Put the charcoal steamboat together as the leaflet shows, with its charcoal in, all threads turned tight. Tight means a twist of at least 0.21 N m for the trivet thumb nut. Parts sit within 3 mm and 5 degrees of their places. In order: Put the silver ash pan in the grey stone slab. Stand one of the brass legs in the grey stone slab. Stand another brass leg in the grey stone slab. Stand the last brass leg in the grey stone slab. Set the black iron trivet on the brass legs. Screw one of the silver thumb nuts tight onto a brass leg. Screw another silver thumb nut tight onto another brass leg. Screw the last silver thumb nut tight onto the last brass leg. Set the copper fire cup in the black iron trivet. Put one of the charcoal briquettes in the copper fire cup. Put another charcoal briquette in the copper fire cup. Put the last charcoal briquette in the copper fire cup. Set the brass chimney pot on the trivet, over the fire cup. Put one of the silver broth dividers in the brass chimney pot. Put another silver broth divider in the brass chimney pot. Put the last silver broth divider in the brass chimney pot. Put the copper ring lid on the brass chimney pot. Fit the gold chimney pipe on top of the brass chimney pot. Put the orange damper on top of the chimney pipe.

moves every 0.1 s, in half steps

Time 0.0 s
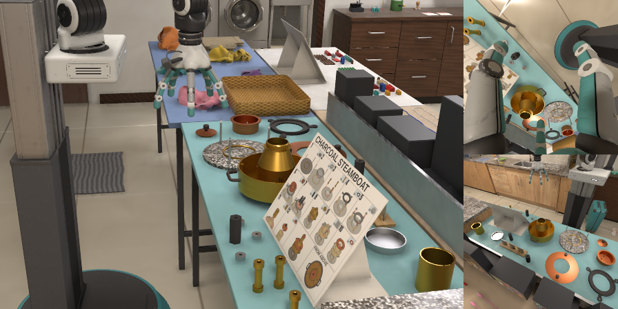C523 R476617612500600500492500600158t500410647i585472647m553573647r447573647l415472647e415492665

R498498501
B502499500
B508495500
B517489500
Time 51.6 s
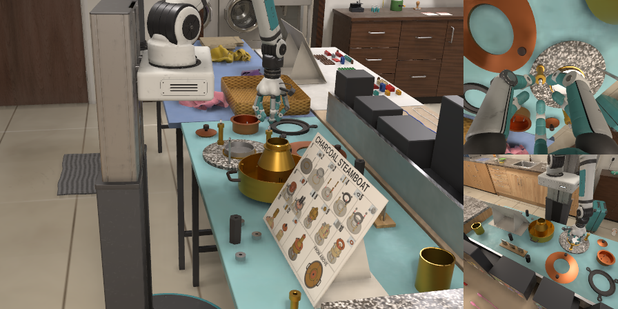C523 R538675747499600499403499523042t500472647i527491647m517524646r483524647l472491647e507524706

hold
hold
hold
B496499500
B484496500
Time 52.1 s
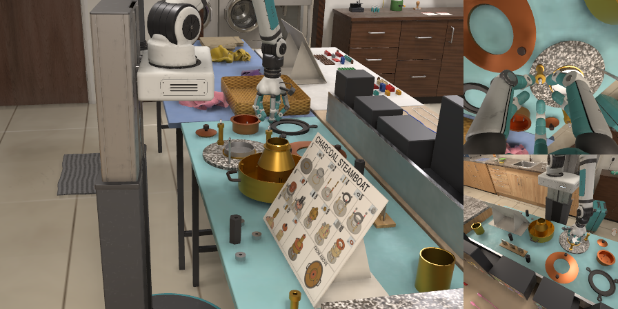C523 R537675747499600499403499523042t500471647i527491647m517523646r483523647l472491647e506524705

B469492500
B459490500
B460490500
B472493500
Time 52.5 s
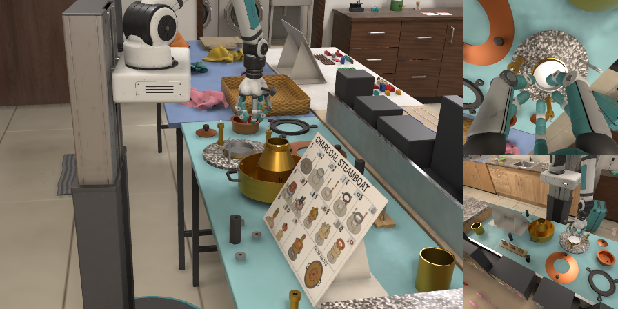C523 R520674741500600499403500523042t500472647i527491647m517523646r483523647l472491647e491523700

hold
hold
hold
hold
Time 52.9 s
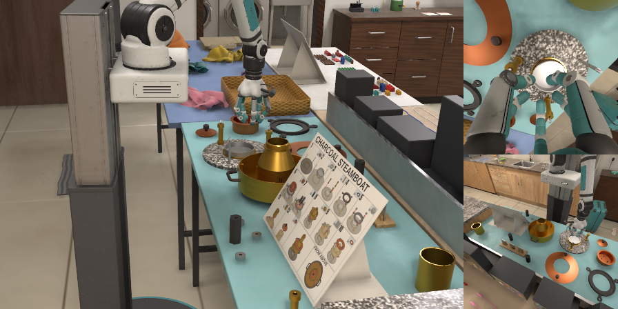C523 R521675741499600499403499523042t500472647i527491647m517523646r483523647l472491647e489524700

hold
hold
hold
hold
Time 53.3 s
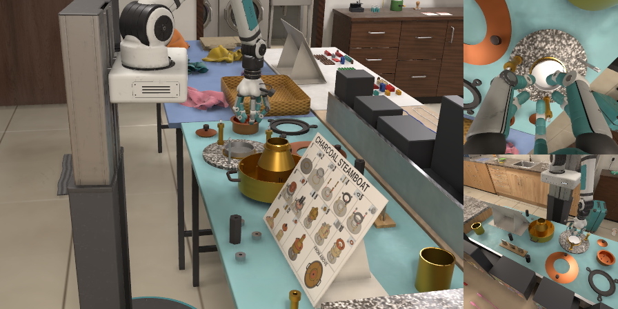C523 R520674741499600499403499523042t500472647i527491647m517523646r483523647l472491647e489524700

hold
hold
R501474491
R503452481500502500500
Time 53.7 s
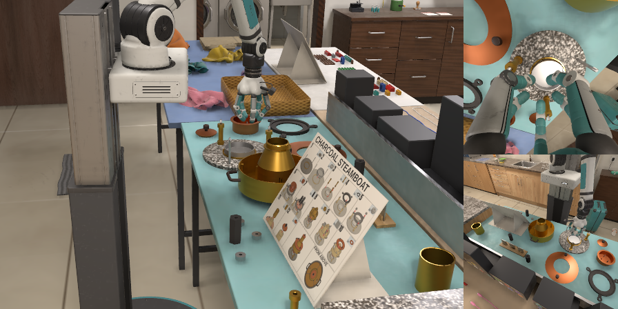C523 R521671740499600499403499523042t500472647i527491647m517523646r483523647l472491647e489523699

R510442449500506500500
R515448412500510500500
R521460384500512500500
R520472372500514500500
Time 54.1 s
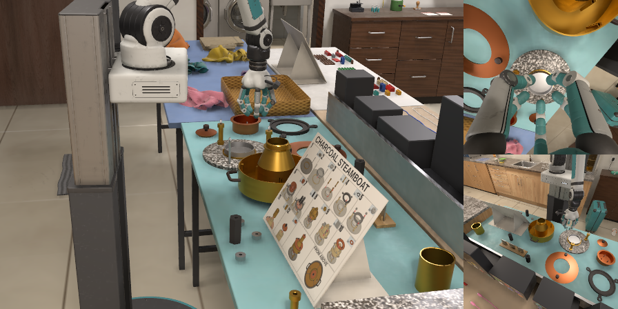C523 R524662721499600500405499530042t500472647i527491647m517523646r483523647l472491647e488512687

R517482369500516500500
R516488367499518498500
R515492365497520499500
R513496366498520501500
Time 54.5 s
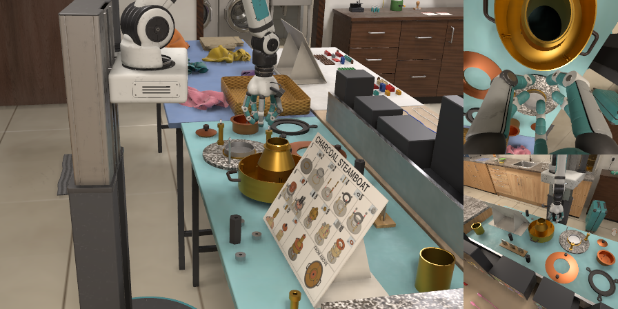C523 R528659693499600500410499543042t500472647i527491647m517523646r483523647l472491647e491505672

R513498366498524501500
R513500366497526499500
R513500366499528498500
R512502364499528498500
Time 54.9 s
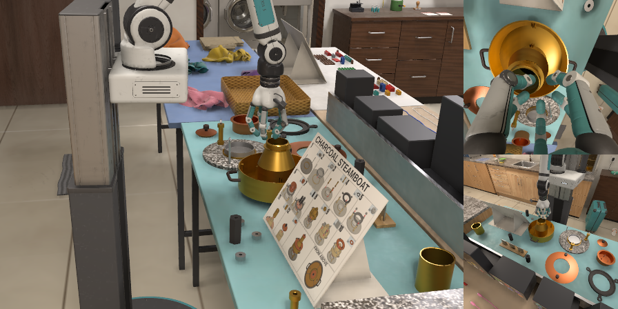C523 R531660665499600501420499559042t500472647i527491647m517523646r483523647l472491647e494502657

R512504364497530499500
R511506364498530501500
R511506364498530501500
R512506364497530499500
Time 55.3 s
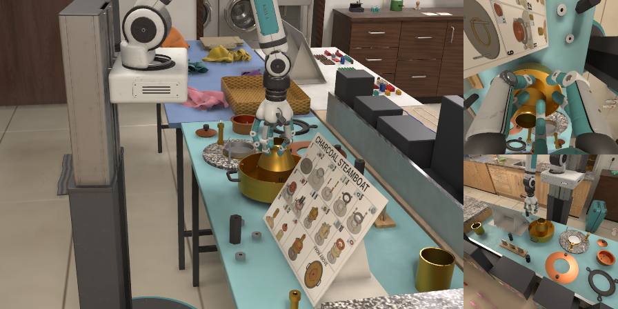C523 R533661636499600501434499576042t500472647i527491647m517523646r483523647l472491647e497503640

R511508364497530499500
R511510364497528499500
R511510364498526501500
R512510364498524501500
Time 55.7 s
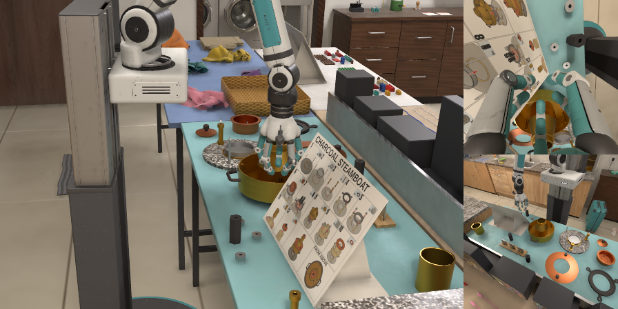C523 R536663608499600501451499587042t500472647i527491647m517523646r483523647l472491647e498506624

R510512363497522499500
R508512363497520499500
R509514365500518500500
R511514364500516500500
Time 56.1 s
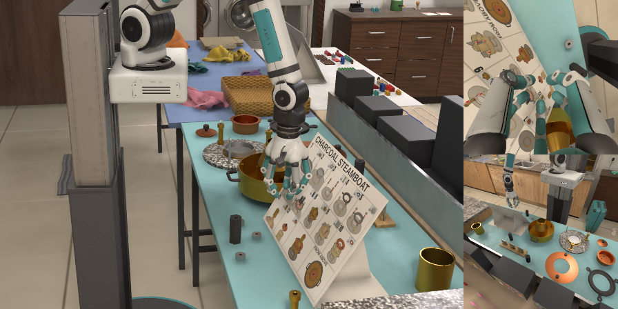C523 R538666579500600501464499593042t500472647i527491647m517523646r483523647l472491647e498512608

R509516365497514499500
R507516366497512499500
R506516369498508501500
R504516369498506501500
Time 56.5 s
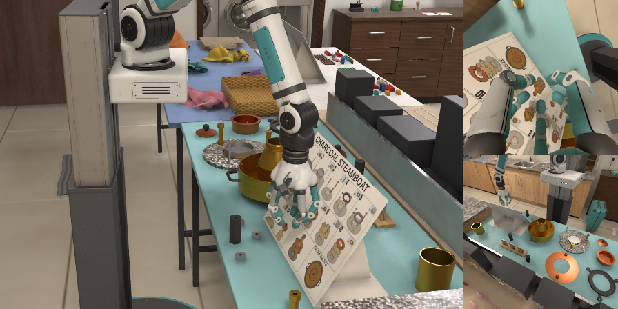C523 R540670551499600501471499596042t500472647i527491647m517523646r483523647l472491647e497522593

R502520370497506499500
R502522370497506499500
R501526373
R499530380499504498500
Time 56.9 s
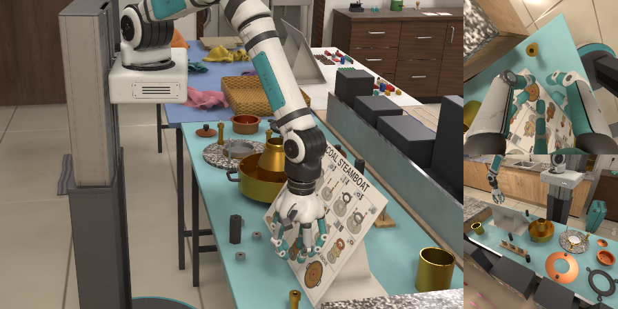C523 R540675523500600501474499597042t500472647i527491647m517523646r483523647l472491647e496537580

R496536403499506498500
R493542428497506499500
R494542464
R496536491
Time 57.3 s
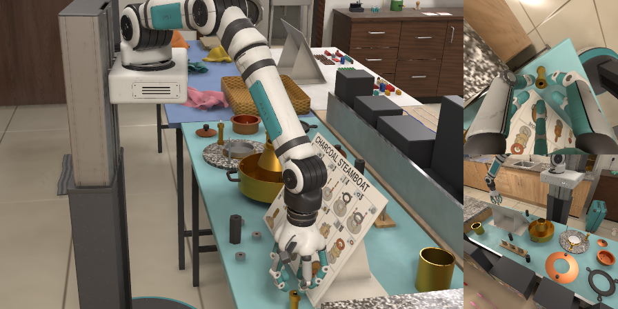C523 R539684510500600501478499597042t500472647i527491647m517523646r483523647l472491647e495553572

R498520501
hold
hold
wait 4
R500496504
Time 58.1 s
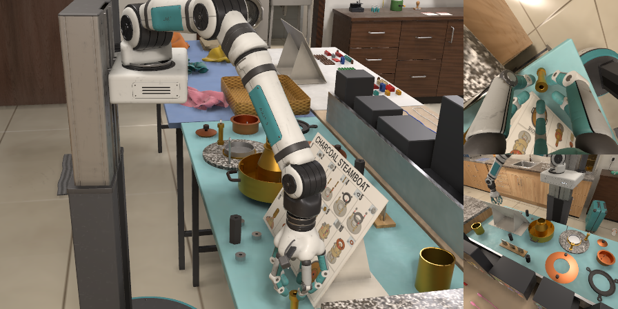C523 R539686510500600500478500597042t500472647i527491647m517523646r483523647l472491647e495555571

R500496506
hold
hold
hold
R496510501t500504500i496501500m498498500r503497500l504502500
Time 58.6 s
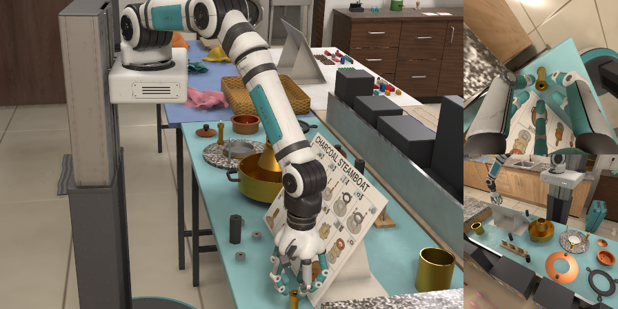C523 R540686510500600500478500597042t500472647i527491647m517523646r483523647l472491647e496554572

R496522501500502500500t500506500i495502500m497497500r503496500l505502500
R497526503i495502500r503495500l506502500
R497520503t500506499i494502499m497496500r503495499l506502499
R497510503t500506500i494502500m497496501r503495500l506502500
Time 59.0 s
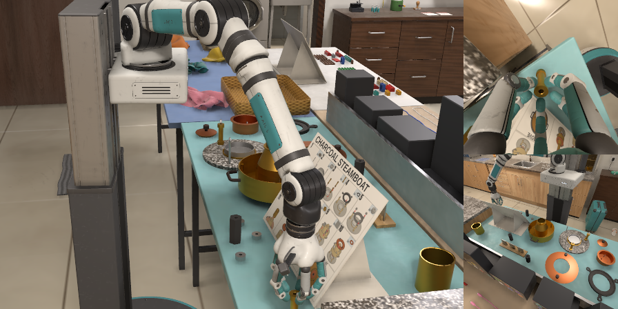C523 R539691510500600500478500598031t500478647i522493647m515520646r486519647l478493647e496558571

Rt500505500i495501500m497496500r503496500l506502500
Rt500505500i495501500m497496500r503496500l505502500
Rt500501500i494502500m496495500l506502500
Rt500500499i499500499m499499499r501500499l506502499
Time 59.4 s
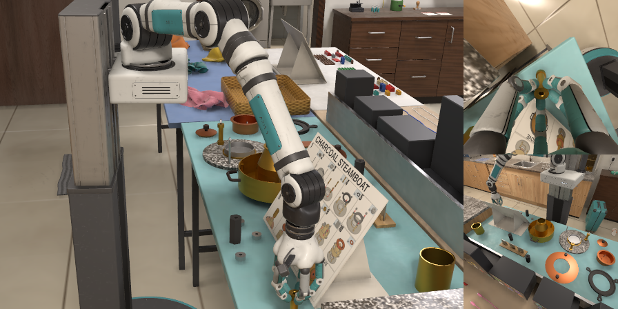C523 R539692510500600500478500598023t500482647i518494648m512517648r488516648l483494647e496559571

Rt500504498i495502497m497496497r504495497l505501497
Rt500510495i488504493m494490493r508490494l511504493
Rt500514493i481506489m489485490r511484490l516506489
R498494501t500514493i480506488m489484489r511484489l517506489
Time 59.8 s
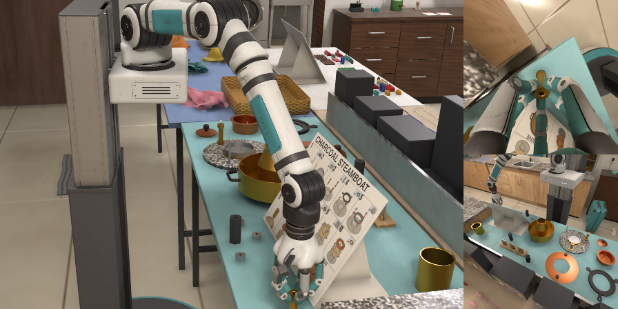C523 R539692511500600500478500598020t500483646i518495647m511516646r490515647l485495646e496559571

R498474501
R500450504m490484490
R506428519
R511416543500502500500m491484490r510485490
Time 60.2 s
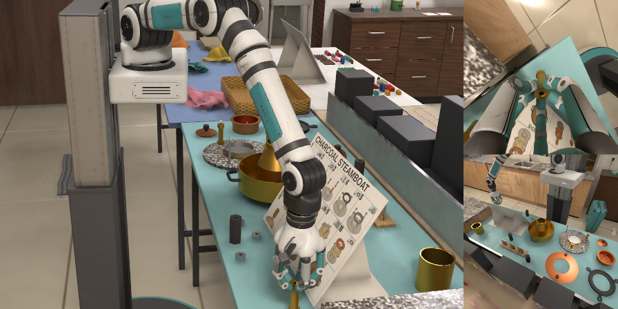C523 R540683512500600500479500598020t500483646i517495647m511516646r490514646l485495646e496551573

R510422578500510500500
R502436609501516502500
R496450626501520502500
R493460630500520500500
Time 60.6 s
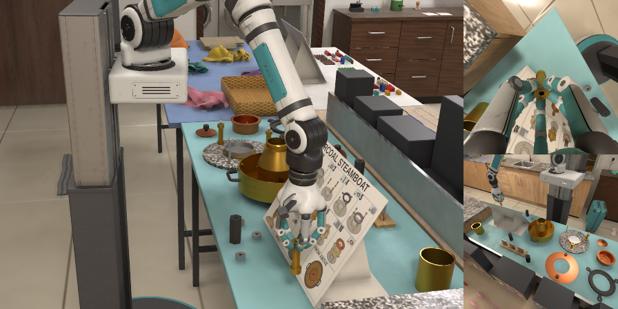C523 R541670532500600500489500599020t500483646i517495647m511516646r490514646l485495646e496531584

R488468632502518499500i480506488m491483490l516507490
R485470631502516499500
R483474631502514499500
R483476631503514501500
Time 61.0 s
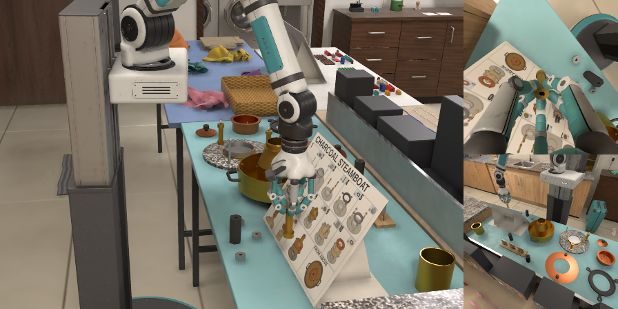C523 R539664560501600500501500600020t500483646i517495647m511516646r490514646l485495646e495516598

R482478632501512502500
R480478633500510500500
R477480632502508499500
R476482630502506499500
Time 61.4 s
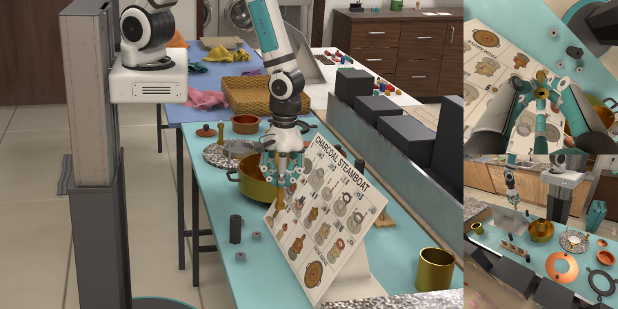C523 R535660588500600499509501600020t500483646i517495647m511516646r490514646l485495646e494507613

R476484630i480505488m492483490l515508490
R477486632
R477486632503498501500
R475486631503496501500
